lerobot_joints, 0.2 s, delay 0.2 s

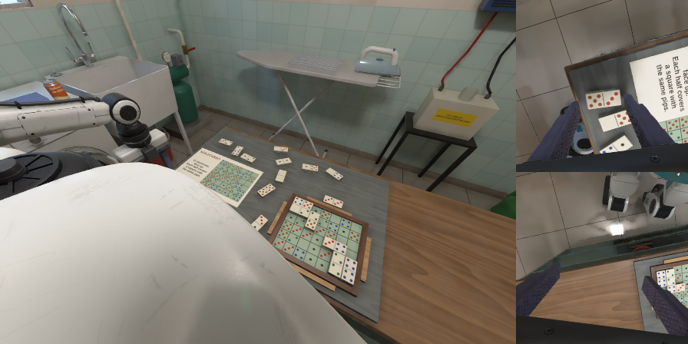R joints 117 52 -90 126 -63 97 -104, 322 -188 271, 0 0 -100, 0 100 0, 128. L joints 86 128 -102 115 86 -75 -90, 157 578 58, 0 0 -100, 98 21 0, 68. Torso joints 362. Base. Head 49 46. Camera 123 60 532, 46 52 -72, 75 -66 0
{"right_j1.pos": 117.3, "right_j2.pos": 51.7, "right_j3.pos": -89.5, "right_j4.pos": 126.3, "right_j5.pos": -63.3, "right_j6.pos": 97.3, "right_j7.pos": -103.6, "right_grip.pos": 100, "left_j1.pos": 85.9, "left_j2.pos": 127.5, "left_j3.pos": -101.9, "left_j4.pos": 115.1, "left_j5.pos": 86.1, "left_j6.pos": -75.1, "left_j7.pos": -89.9, "left_grip.pos": 53, "t1.pos": 361.9, "forward.pos": 0.0, "left.pos": 0.0, "turn_left.pos": 0.0, "pan.pos": 48.7, "tilt.pos": 46.0}

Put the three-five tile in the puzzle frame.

{"right_j1.pos": 117.4, "right_j2.pos": 51.8, "right_j3.pos": -89.5, "right_j4.pos": 126.3, "right_j5.pos": -63.3, "right_j6.pos": 97.4, "right_j7.pos": -103.6, "right_grip.pos": 100, "left_j1.pos": 85.5, "left_j2.pos": 125.4, "left_j3.pos": -106.3, "left_j4.pos": 113.5, "left_j5.pos": 84.3, "left_j6.pos": -70.7, "left_j7.pos": -89.5, "left_grip.pos": 53, "t1.pos": 361.9, "forward.pos": 0.0, "left.pos": 0.0, "turn_left.pos": 0.0, "pan.pos": 48.6, "tilt.pos": 46.0}
